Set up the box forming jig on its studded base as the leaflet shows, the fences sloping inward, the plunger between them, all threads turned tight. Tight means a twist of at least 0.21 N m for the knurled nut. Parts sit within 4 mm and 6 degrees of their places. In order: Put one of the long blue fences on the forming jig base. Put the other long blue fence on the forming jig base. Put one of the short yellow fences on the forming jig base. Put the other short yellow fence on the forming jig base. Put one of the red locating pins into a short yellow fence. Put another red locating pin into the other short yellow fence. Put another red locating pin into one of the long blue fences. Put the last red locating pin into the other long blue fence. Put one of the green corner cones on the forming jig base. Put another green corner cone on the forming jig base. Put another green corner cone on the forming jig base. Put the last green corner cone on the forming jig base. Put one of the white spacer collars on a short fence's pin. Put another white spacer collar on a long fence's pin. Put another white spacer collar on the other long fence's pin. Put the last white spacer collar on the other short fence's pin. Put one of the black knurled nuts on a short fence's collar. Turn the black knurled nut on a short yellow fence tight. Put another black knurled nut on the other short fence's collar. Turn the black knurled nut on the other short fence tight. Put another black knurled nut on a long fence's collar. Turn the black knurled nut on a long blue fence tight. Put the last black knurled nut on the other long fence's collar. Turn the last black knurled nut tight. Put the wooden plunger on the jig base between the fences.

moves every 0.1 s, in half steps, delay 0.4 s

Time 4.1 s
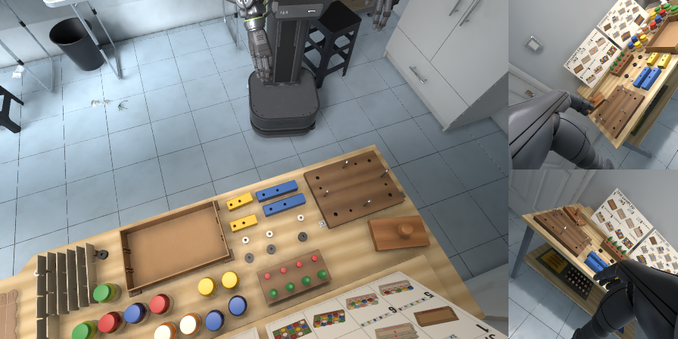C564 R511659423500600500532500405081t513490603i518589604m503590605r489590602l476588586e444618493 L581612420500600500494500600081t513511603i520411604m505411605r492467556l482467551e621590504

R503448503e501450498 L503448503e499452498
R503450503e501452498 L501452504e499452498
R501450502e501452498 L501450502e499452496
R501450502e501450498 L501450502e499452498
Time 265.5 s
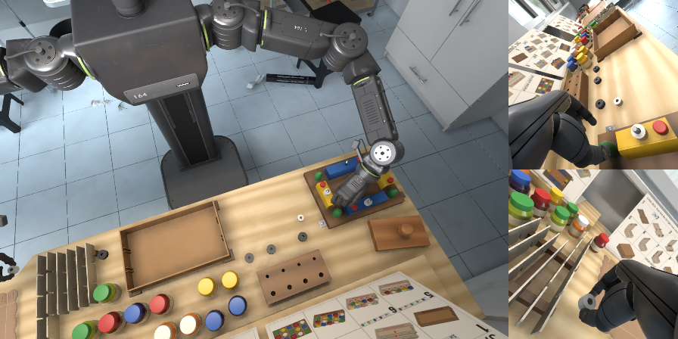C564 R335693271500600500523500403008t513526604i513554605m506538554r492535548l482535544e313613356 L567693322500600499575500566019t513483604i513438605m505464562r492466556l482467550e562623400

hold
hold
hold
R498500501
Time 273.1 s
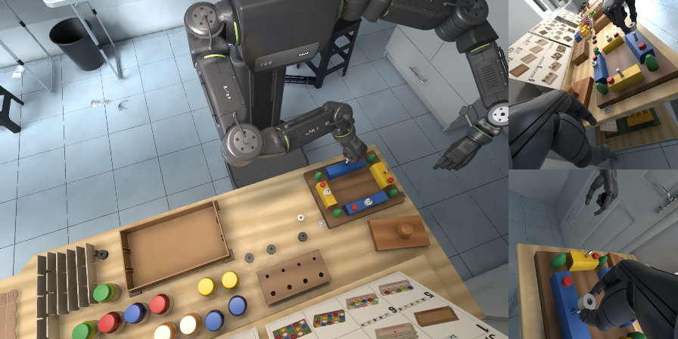C564 R582696358500600500585500447008t512525604i513554605m506538554r491535549l482534544e494641337 L652693351500600499575501566019t513483604i513438605m505464562r492466556l482467550e647623429

R498506501
R498504501
R498504501
R498504501
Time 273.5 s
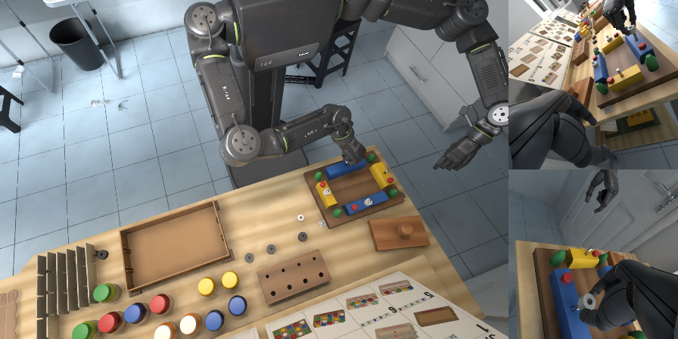C564 R581698357500600500585500447008t512525604i513554605m506538555r491535549l481534544e493642338 L652693351500600499575501566019t513483604i513438605m505464562r492466556l482467550e647623429

R498504501
R498504501
R498506501
R499510502
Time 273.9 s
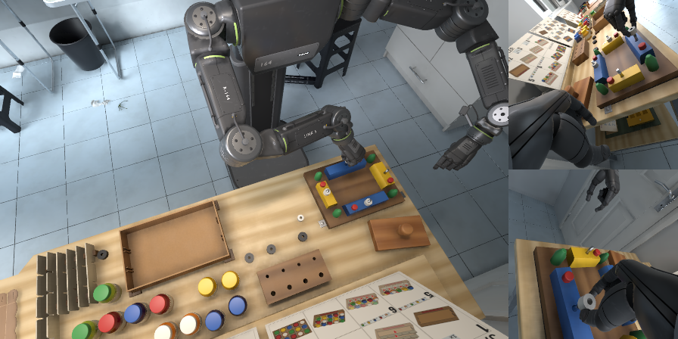C564 R581699357500600500585500447008t512525604i513554605m506538555r491535549l481534544e493643338 L652693351500600499575501566019t513483604i513438605m505464562r492466556l482467550e647623429

R499512502
R498512501t502505499m500499501r500500501l501500501
R496512501
R496512501
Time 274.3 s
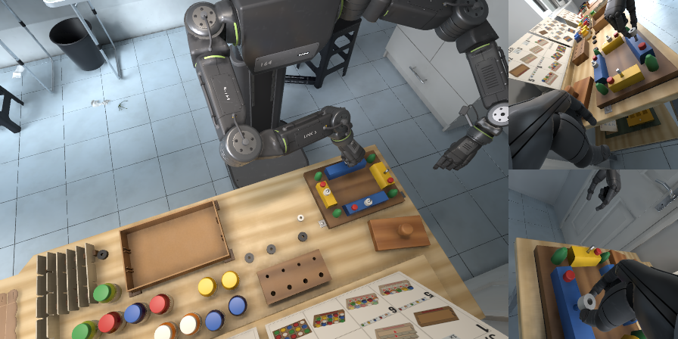C564 R582700357500600500585500447008t512525604i513554605m506538555r491535549l481534544e493643338 L652693351500600499575501566019t513483604i513438605m505464562r492466556l482467550e647623429

R498512501
R498512501
R498510501
R498508501
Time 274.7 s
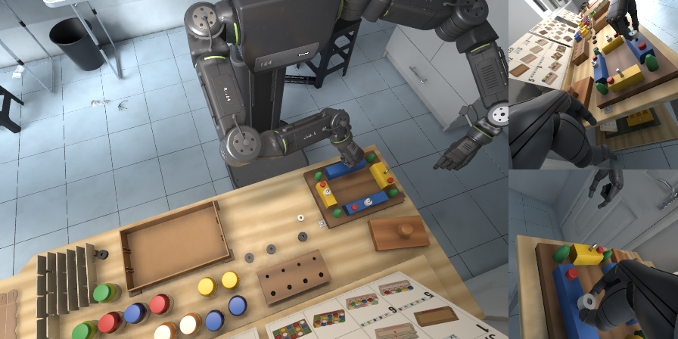C564 R582703357500600500585500447008t513525604i513554605m506537555r491535550l482534545e493645339 L652693351500600499575501566019t513483604i513438605m505464562r492466556l482467550e647623429

R499506502
hold
R498498501t500507498i501494498
Rm500501500r500500499
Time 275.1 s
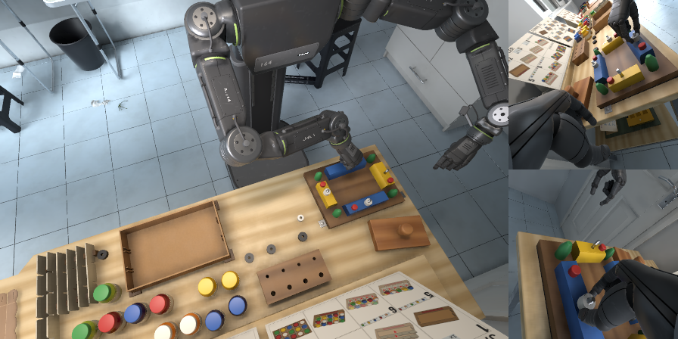C564 R581705357500600500585500447007t513525604i513554605m506537555r491535550l482534545e493646339 L652693351500600499575501566019t513483604i513438605m505464562r492466556l482467550e647623429

Rl500500499
Rm500501499
hold
hold
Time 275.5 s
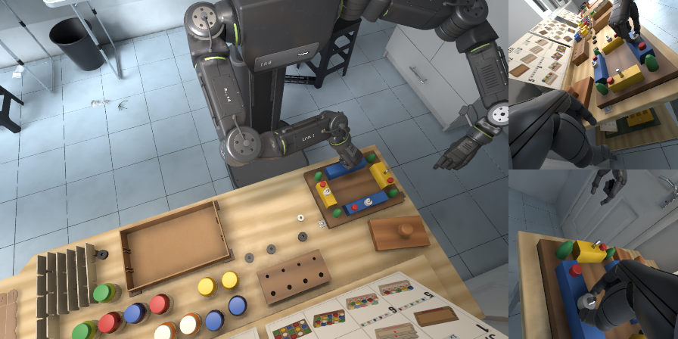C564 R582705357500600500585500447007t513525604i513554605m506537555r491535550l482534545e493646340 L652693351500600499575501566019t513483604i513438605m505464562r492466556l482467550e647623429

Rt500504499i500497499
Rt500501500i500499500
Rt500499500i500501500
Rt500498500i500502500
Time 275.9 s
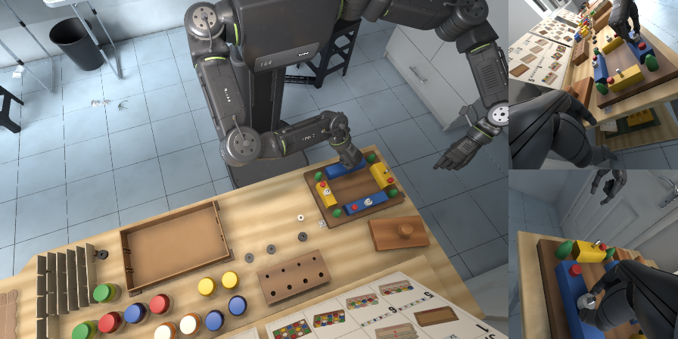C564 R582705357500600500585500447008t513525604i513553605m506538555r491535549l482534544e493646339 L652693351500600499575501566019t513483604i513438605m505464562r492466556l482467550e647623429

Rt500498500i500502500
Rt500497500i500503500
Rt500494500i500505500m500499503r500500502l500500501
Rm500499505r500498503l501498502
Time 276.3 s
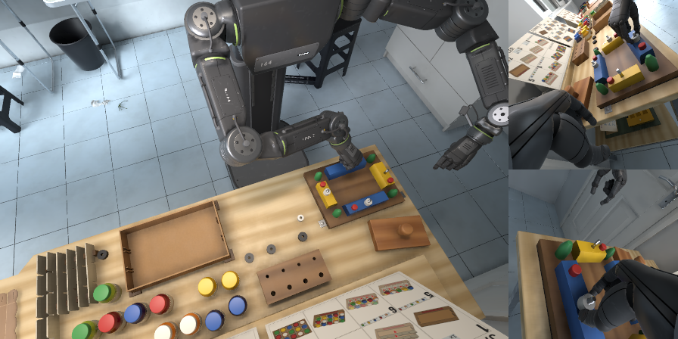C564 R582705357500600500585500447010t513524605i513555605m506538555r491535549l482534544e493646339 L652693351500600499575501566019t513483604i513438605m505464562r492466556l482467550e647623429

Rm500499506l500499504
Ri500502501r500498503
R496492501m499500503r500500502 L487498499
R494474502r500500502l501500501 L467500492
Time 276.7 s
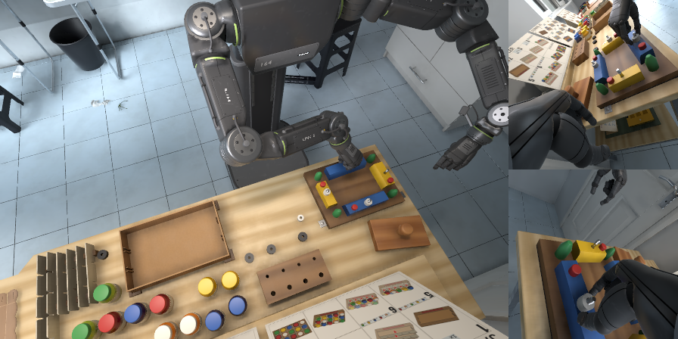C564 R582705357500600500585500447016t513519605i513559605m506537556r491535550l482534545e493646339 L652693351500600499575501566019t513483604i513438605m505464562r492466556l482467550e647623429

R476462494l501500501 L442504482500502500500
R444460482r500500501l500500501 L412506471500504500500
R412470471r500501501l500500501e416474470 L391508464
R389480463e392472472 L378508459500504500500
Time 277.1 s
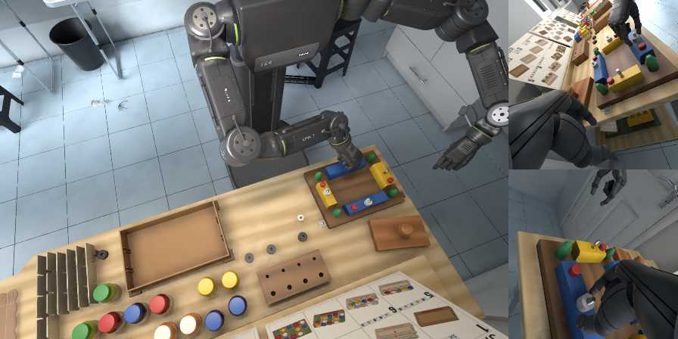C564 R581705357500600500585500447019t513517604i513562606m505536562r491533553l482533548e493646339 L651693350500600499575500566019t513483604i513438605m505464562r492466556l482467550e647623429

R380486459e379472480 L374508460500504500500
R375490458r500500501e371472490 L372510459
R375492458e368468499 L370510460498504501500e484502440
R373494459e366464510 L372510459498504501500e478502433
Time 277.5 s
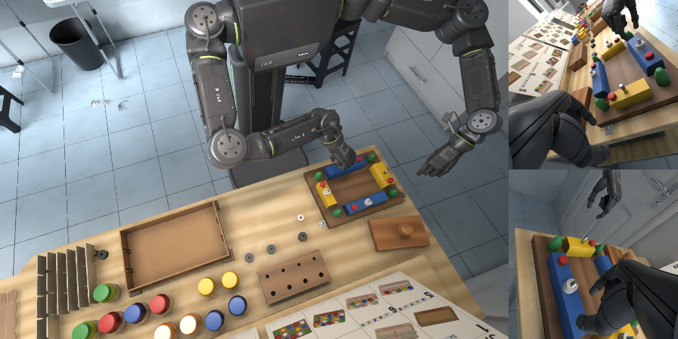C564 R571698354501600499585499447019t513517604i513562606m505536562r492533555l482533549e485643336 L636694345500600500576500565019t513483604i513438605m505464562r492466556l482467550e646624427

R373494457 L372508459498506501500e473504427
R373494457 L372510459e467504422
R373494457 L370510460500504500500e459506416
R373494459 L372510461500504500500e453506413
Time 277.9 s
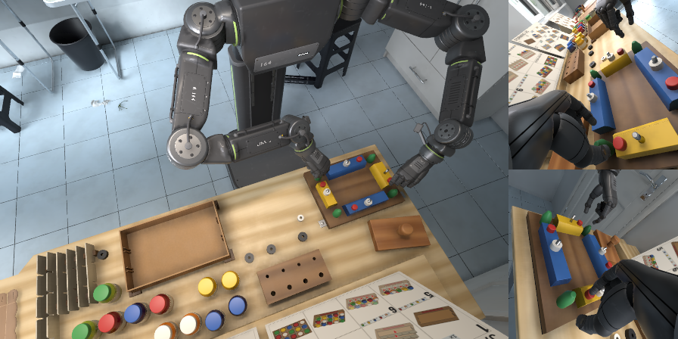C564 R549697346501600500585499447019t513517604i513562606m505536562r492534556l482533550e462638333 L613697337501600500578500563019t513483604i513438605m505464562r492466556l482467550e644624419

R375492458 L372510461500504500500e447502415
R375494458 L373510459498504501500e439506415
R377494458 L373510459498504501500e430506415
R377492458 L372510459499504502500e423508419
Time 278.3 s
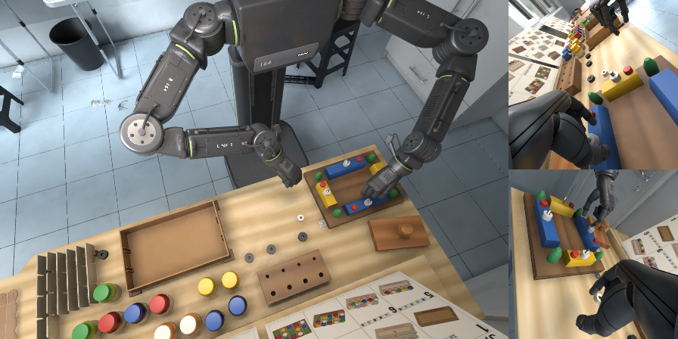C564 R527696338501600499585499447019t513517604i513562606m505536562r492534556l482533550e438630339 L590699330501600500580500561019t513483604i513438605m505464562r492466556l482467550e639624405

R377492458 L374512460498504501500e416512423
R377492458 L378516461498506501500e409520429
R382492460 L392520466e412524440
R389494463 L414526473e425528458
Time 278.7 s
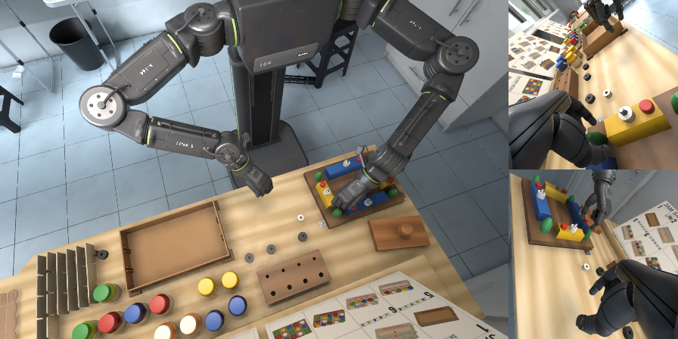C564 R505695330500600500585499447019t513517604i513562606m505536562r492534556l482533550e418622351 L567701322501600500581500558019t513483604i513438605m505464562r492466556l482467550e628625390

R405494467 L442524482498502501500e443526471
R425494474 L471516493
R450494484
R474496494
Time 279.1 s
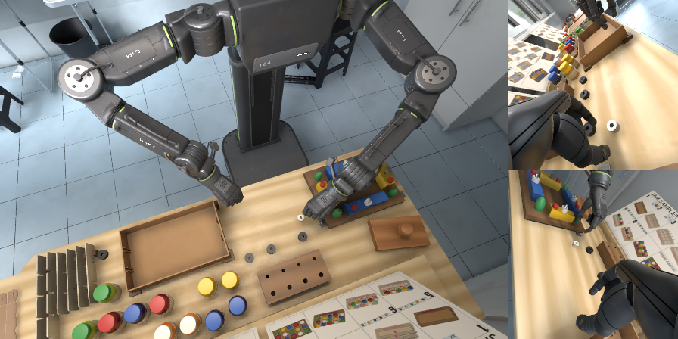C564 R483693322501600500585499447019t513517604i513562606m505536562r492534556l482533550e406617366 L546704315500600500583500556019t513483604i513438605m505464562r492466556l482467550e613628377

hold
hold
R501500502
hold
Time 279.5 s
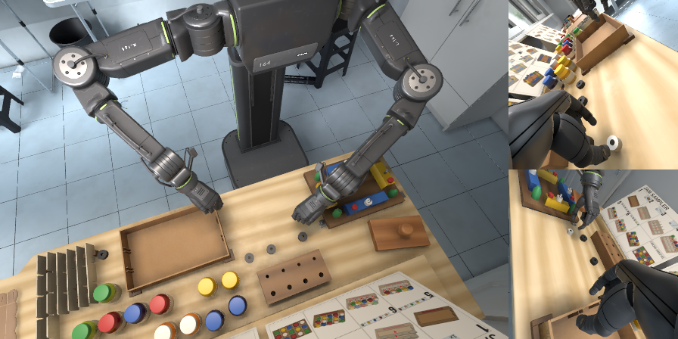C564 R470693318501600500585499447019t513517604i513562606m505536562r492534556l482533550e401616375 L540707313500600500583500555019t513483604i513438605m505464562r492466556l482467550e606630374

hold
hold
R503498503 L505498503
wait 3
L501514502
